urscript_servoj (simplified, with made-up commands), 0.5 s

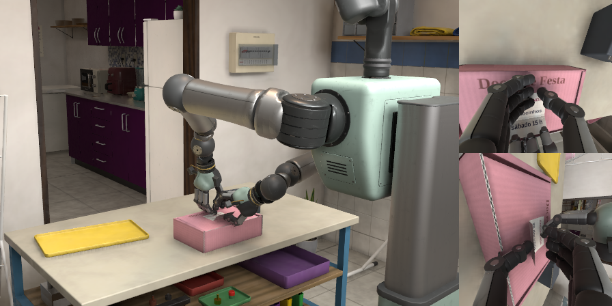R joints 61 17 -100 109 -11 -88 109, 540 63 944, 84 7 -54, 54 4 84, 20, tips 0 -13 144, 23 25 147, 0 24 143, -23 24 146. L joints 99 19 -121 82 -47 13 -113, 623 55 940, 11 -26 -96, -2 -97 26, 4, tips 0 12 145, 23 -10 147, 0 -10 147, -23 -7 146. Torso joints 800. Base. Camera -703 1094 1484, 75 -63 -21, -64 -77 1
right: servoj([1.0720, 0.2883, -1.7540, 1.8974, -0.1927, -1.5281, 1.9018])
right: rq_move(215)
right: set_thumb([0.000, -0.013, 0.144])
right: set_index([0.023, 0.025, 0.147])
right: set_middle([0.000, 0.024, 0.143])
right: set_ring([-0.023, 0.024, 0.146])
left: servoj([1.7343, 0.3329, -2.1145, 1.4274, -0.8146, 0.2240, -1.9777])
left: rq_move(247)
left: set_thumb([0.000, 0.012, 0.145])
left: set_index([0.023, -0.010, 0.147])
left: set_middle([0.000, -0.010, 0.147])
left: set_ring([-0.023, -0.007, 0.146])
set_torso([0.800])
set_base([0.000, 0.000, 0.0000])

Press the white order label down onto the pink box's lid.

right: servoj([1.0690, 0.2887, -1.7640, 1.9276, -0.1881, -1.5582, 1.9070])
right: rq_move(243)
right: set_thumb([0.000, -0.009, 0.144])
right: set_index([0.023, 0.024, 0.146])
right: set_middle([0.000, 0.025, 0.143])
left: servoj([1.7181, 0.3279, -2.1281, 1.4266, -0.7937, 0.2044, -1.9763])
left: rq_move(240)
left: set_thumb([0.000, 0.011, 0.145])
left: set_index([0.023, -0.010, 0.148])
left: set_middle([0.000, -0.014, 0.149])
left: set_ring([-0.023, -0.029, 0.153])
set_base([0.000, 0.000, -0.0003])
